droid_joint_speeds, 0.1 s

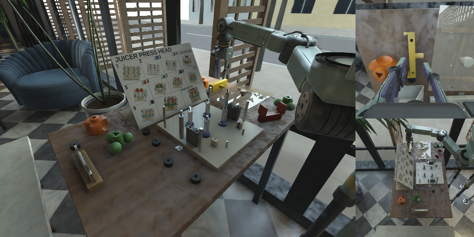R joints 63 98 -84 60 -86 99 -91, 768 -353 93, -1 1 -100, -100 3 1, 39. Torso joints 611. Base. Camera 200 458 422, 64 -55 -54, -66 -75 -1

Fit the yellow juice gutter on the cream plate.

[-0.01, -0.07, -0.02, -0.08, -0.03, -0.07, -0.14, 0.67, 0.000, 0.000, 0.000, 0.00]
